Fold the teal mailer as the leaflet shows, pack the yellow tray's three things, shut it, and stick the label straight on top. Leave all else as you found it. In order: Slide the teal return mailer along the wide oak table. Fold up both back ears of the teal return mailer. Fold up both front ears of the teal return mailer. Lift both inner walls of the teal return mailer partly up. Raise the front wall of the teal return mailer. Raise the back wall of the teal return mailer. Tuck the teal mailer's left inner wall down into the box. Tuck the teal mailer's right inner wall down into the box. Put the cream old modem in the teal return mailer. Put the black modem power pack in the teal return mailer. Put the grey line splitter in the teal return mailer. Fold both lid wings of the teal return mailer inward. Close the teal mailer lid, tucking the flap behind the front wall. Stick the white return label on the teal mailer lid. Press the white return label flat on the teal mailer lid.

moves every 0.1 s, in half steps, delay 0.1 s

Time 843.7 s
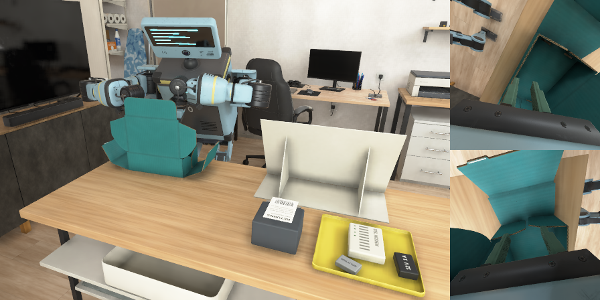C522 R413622555500600500528500596063e353574604 L457612553489599501508502400026e541566558

L604476425504440485500e559482517
L601484436505434495500
L598492451507430505500
L591500462509426517500
L588506466510424525500
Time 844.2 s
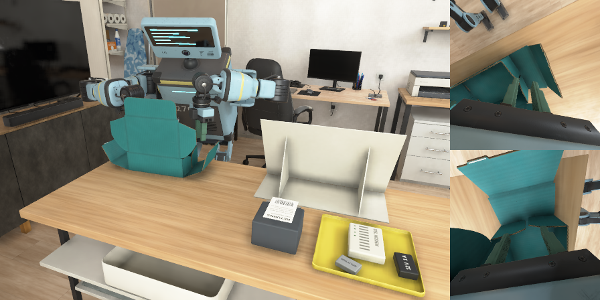C522 R413622555500600500528500596063e353574604 L484608537492600501564506423026e561566565

L583514471508426527500e600524556
L571526473509436533500e590530559
L543562477509464545500e580548561
L511594482506492556500
L475606494505506562500
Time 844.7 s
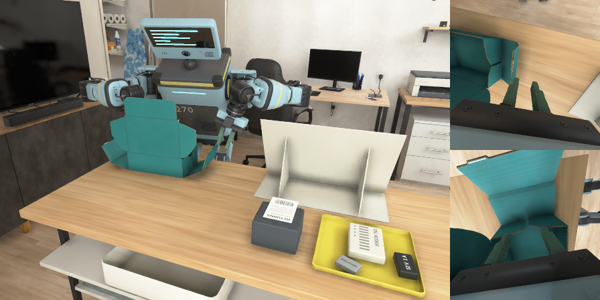C522 R413622555500600500528500596063e353574604 L501615530464593499587534465026e581573577

L456600501503508560500
L468558501502506536500
L488520500
L494500499498502502500
hold
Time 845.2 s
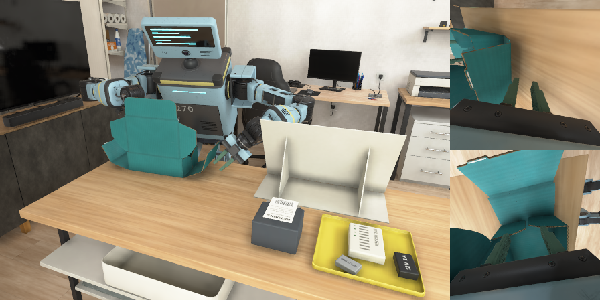C522 R413622555500600500528500596063e353573604 L495633530432573504567565463026e586587583

L500502498500500500500
L490498502501500504505
L457488511501504518500
L424476520500508528521e481514483
L413466524500506524500e479506479
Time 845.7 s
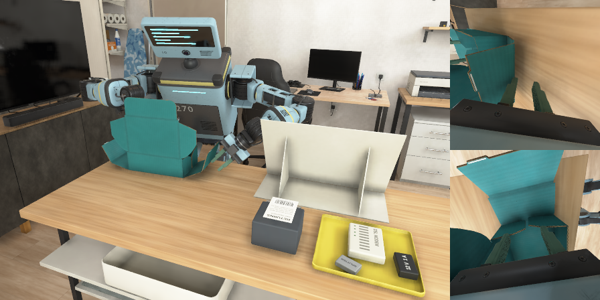C522 R413622555500600500528500596063e353573604 L490631531425566505560571462037e585588582

L413466527496506513516
L415468527493504505500
L424466522490502502504
L435472514489498496500
L447484508486494490500
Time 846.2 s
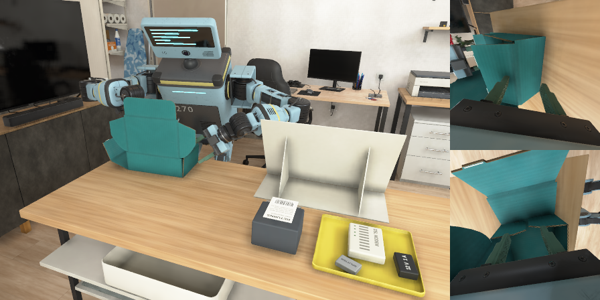C522 R413622555500600499528501596062e353574604 L469621537419559504551574456064e578587575

L462500502484490478500
L477510495481486469500
L486514490480482461500e459448470
L490516487481480456500
L492518487481478454500
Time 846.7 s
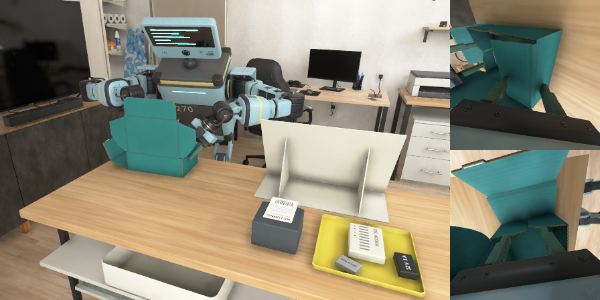C522 R413622555500600499528501596062e353573604 L462622537437576485572551453064e568576568

L494522489481476452497
L496528488481476452500
L500534488481476456493
L506538487484480464500e432486478
L512540488490486473490e455496487
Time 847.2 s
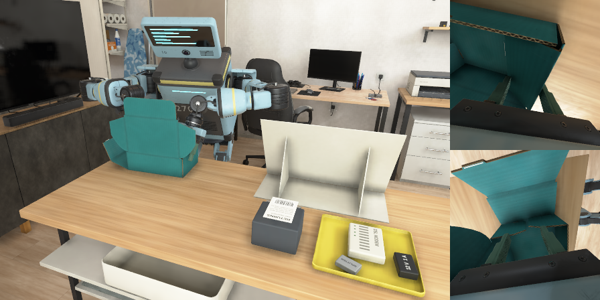C522 R413622555500600499528501596062e353573604 L461629535477589461593509466057e548569560

L517536489496494486487e481506495
L519528491499498496484
L519516493
L519506493502500498467
L515500494
